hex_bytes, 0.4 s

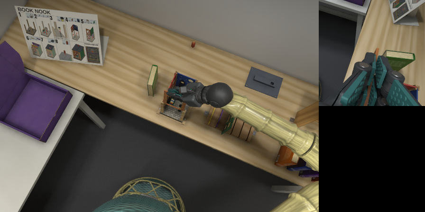R 60 982 351, -62 73 28, 40 0 91, 3. Base. Camera 1332, 0 96 29, 100 0 0

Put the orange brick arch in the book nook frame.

683803994800800800FFF800800800
